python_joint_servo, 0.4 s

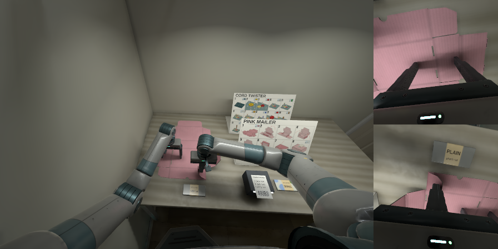R joints 43 31 -75 109 -131 92 -100, 464 -121 54, 0 0 -100, 14 99 0, 0. L joints 28 -2 -28 77 11 -102 21, 590 52 15, 0 0 -100, 14 99 0, 110. Torso joints 881. Base. Camera 126 -7 807, 68 -6 -73, -9 -100 0
right.servo_j([0.750, 0.541, -1.304, 1.908, -2.285, 1.605, -1.747])
right.gripper.move(0.000)
left.servo_j([0.484, -0.038, -0.493, 1.342, 0.198, -1.787, 0.361])
left.gripper.move(0.110)
torso.move(0.881)
base.move(0.000, 0.000, 0.000)

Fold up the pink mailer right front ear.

right.servo_j([0.725, 0.493, -1.334, 1.808, -2.327, 1.541, -1.770])
left.servo_j([0.476, -0.039, -0.499, 1.289, 0.191, -1.729, 0.358])
torso.move(0.879)
